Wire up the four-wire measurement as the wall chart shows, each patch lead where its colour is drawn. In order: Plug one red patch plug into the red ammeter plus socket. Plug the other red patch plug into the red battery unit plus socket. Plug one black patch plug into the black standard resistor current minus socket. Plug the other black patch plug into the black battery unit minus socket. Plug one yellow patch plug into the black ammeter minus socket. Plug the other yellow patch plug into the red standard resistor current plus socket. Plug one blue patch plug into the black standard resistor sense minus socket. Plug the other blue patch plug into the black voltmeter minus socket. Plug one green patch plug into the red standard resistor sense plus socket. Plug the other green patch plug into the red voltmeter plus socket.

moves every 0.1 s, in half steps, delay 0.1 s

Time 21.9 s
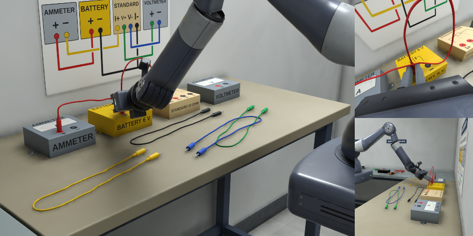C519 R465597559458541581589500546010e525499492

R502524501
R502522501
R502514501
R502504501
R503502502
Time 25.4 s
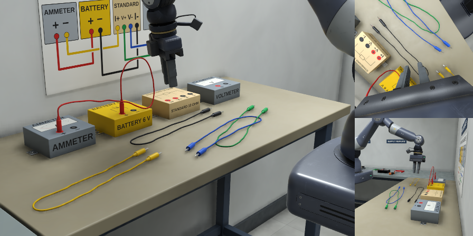C519 R499581553512599504532500405022e546482499

R535502535500584514500
R533502536503584514500
R531504537504584512500
R530504539506584509500
R527504539506586506500
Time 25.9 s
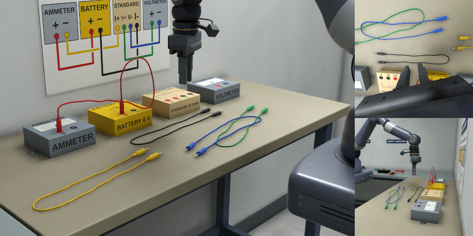C519 R508582563499600500454500411022e554481505

R524504540506586506500
R525506543507588504500
R523508544509588504500
R522510546512584503500
R522514546513584502500
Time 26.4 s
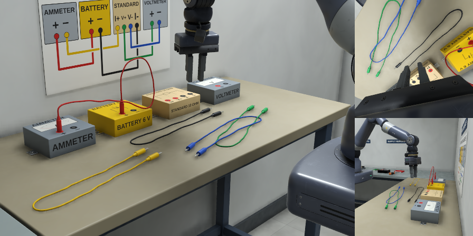C519 R514584575498600508403501474022e557482509

R521524548519582500500
R519534551525576495500
R514540548527562492500
R507542543527546489500
R507536533522532488500
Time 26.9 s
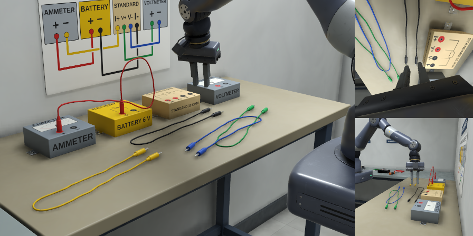C519 R519592588513596525410501544022e553490514

R505528525518522490500
R503516514512512493500
hold
hold
hold
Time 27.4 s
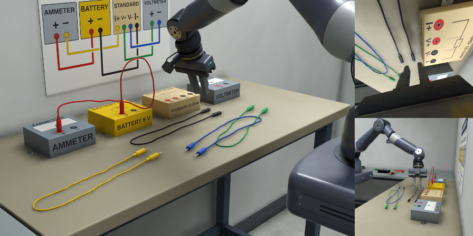C519 R520598594525591534420500559022e548499517

hold
hold
R501500496500502500500
hold
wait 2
R506508506500494500504
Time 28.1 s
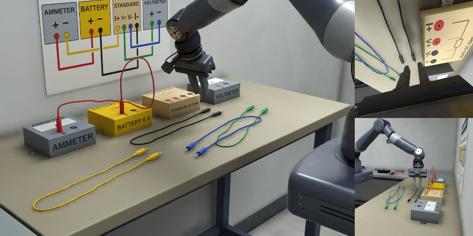C519 R520598594526591534420500560022e548499517

R511520512500490500500
R517534518500488500500
R516544520500486500500
R510546514500488500500
R506540506
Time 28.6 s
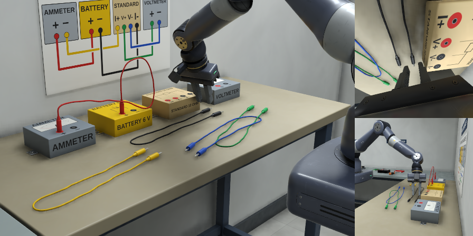C519 R523607598522591536414501552026e549502520

R504530501
R503522499
R501514498
R501508498
R500502500
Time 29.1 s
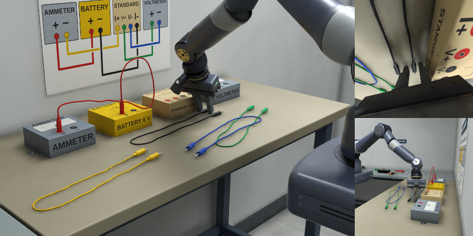C519 R524614598522591536414501551026e548507522

hold
hold
R500502500499500502474
hold
hold
hold
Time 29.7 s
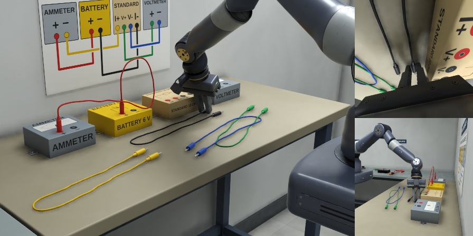C519 R523614599522591536414501551012e548508523

R501502498
hold
R501488498499502502500
R501466498495506504500
R506440494486516510500
R513420487475528517500
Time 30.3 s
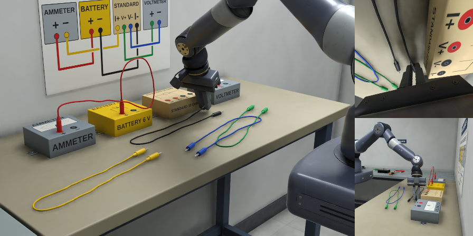C519 R523610598521592532416500554011e549506522

R519416479467534524500
R522424474469536530500
R523436472469538532500
R522446474470538535500
R519456479474538536500
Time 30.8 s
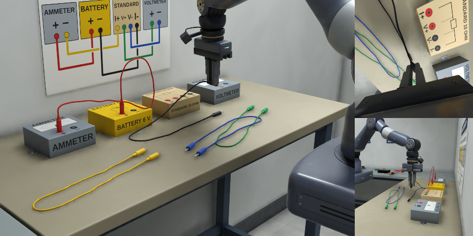C519 R528590593501600501438500578011e560496522

R514462483477538535500
R509470487480538537500
R507478490484538539500
R503480495486540539500
R501484498490538541500
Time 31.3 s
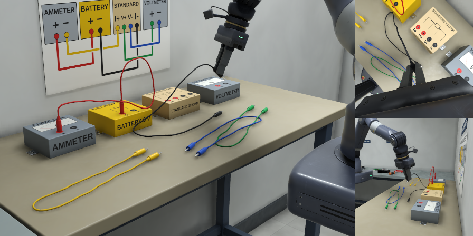C519 R531581589464592489471500596011e573489523

R498488499492538541500
R498492499495540540500
R493492500501540539500
R490494501502538540500
R487496506503538538500
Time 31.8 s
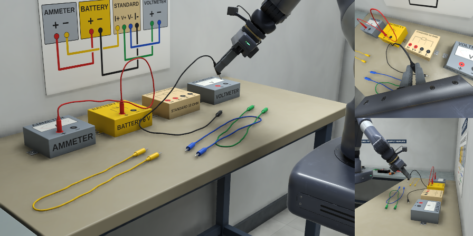C519 R529579589430572505508500600011e582484521

R482498510507540536500
R475502512510538533500
R470506516508534527500
R470508516507528519500
R476506515506522513500
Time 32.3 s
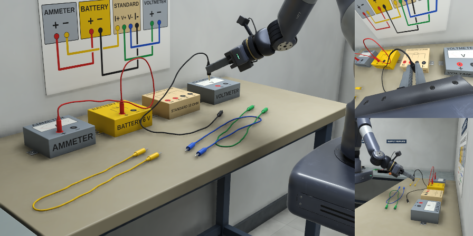C519 R523580593420548536541501591011e581484521

R485506509504514508500
R493502503502506504500
hold
hold
hold
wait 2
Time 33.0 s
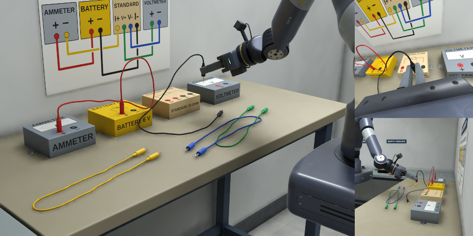C519 R520581595421543544549501587011e578486522

R498496499
hold
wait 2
R487498516
R474498536
R465506546
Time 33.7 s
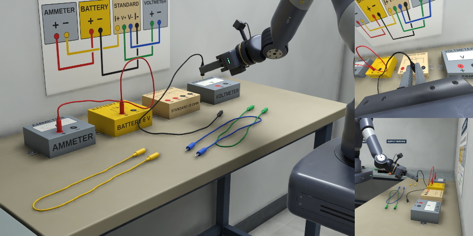C519 R519581596421543544549501587011e577487523

R466516547
R475528534
R486538517502502501500
R496538507
R502530501
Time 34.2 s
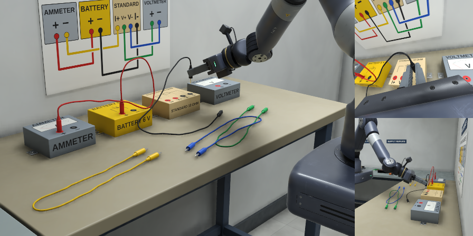C519 R511587606421543544549501587011e573497528

R501522498
R501516498
R501512498
R501510498
R501508498
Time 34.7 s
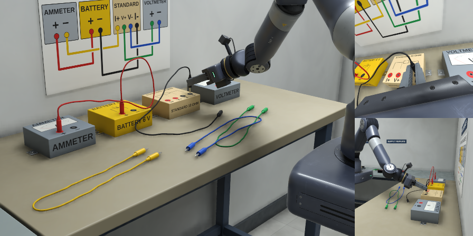C519 R511594607421543544549501587011e572501531

R501508498
hold
R501502498
hold
hold
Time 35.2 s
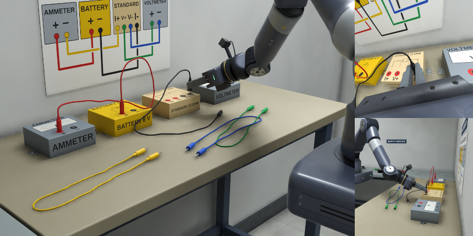C519 R511596607421542544549501587011e572503532

R501508498
R501516498
R501520498
R501522498
R500524500
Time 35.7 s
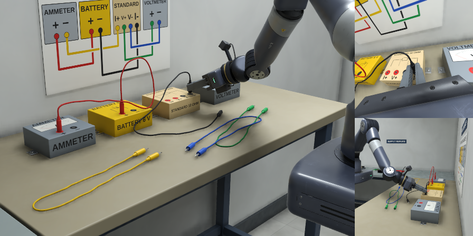C519 R511598607421542544549501587011e572504532

R500522500
R500522500
R500520500
R500510500
R501502498
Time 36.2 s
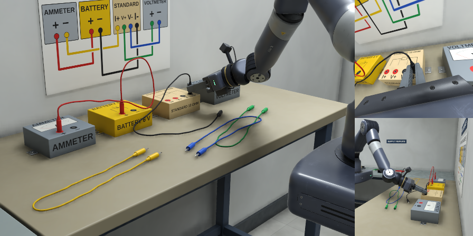C519 R511599607420540545549501587010e572506533

R501500498
R501498498
hold
hold
R501498498500500500512
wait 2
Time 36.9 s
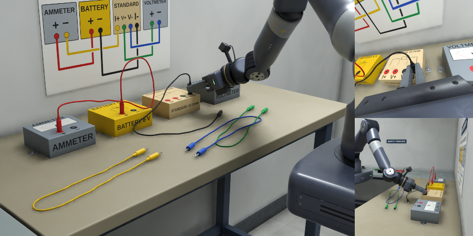C519 R511599607421542544549501587011e572505533

hold
hold
hold
hold
hold
R510494492498498499500
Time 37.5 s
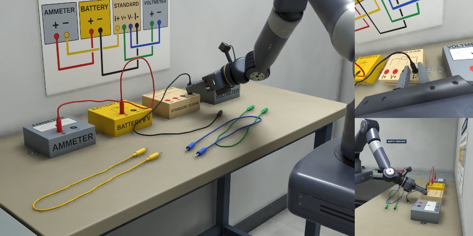C519 R511599607421542544549501587023e572505533

R528484483498496496500
R548466474495488489500
R559448465491476477500
R560444463488468468500
R553448468487464462500
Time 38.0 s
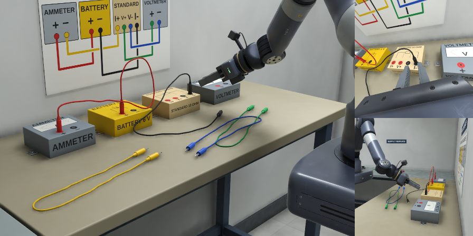C519 R522590600422554532538500593023e578496529

R541460474489462462500
R529472481493460460500
R518482483494456458500
R510488485499456458500
R506494487503454459500
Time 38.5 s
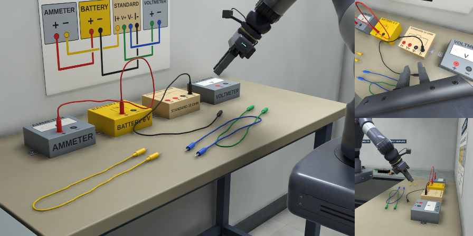C519 R530582595442581500500500600023e580488525

R503496488505454460500
R501500488509454461500
R498502489514452461500
R498504489518450462500
R498508489521452464500
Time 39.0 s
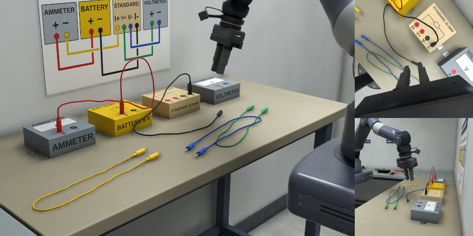C519 R530582592479597490457500590023e571492524

R498510489523450465500
R501512488526450467500
R502518489530452472500
R503526488534452474500
R506536487532456478500
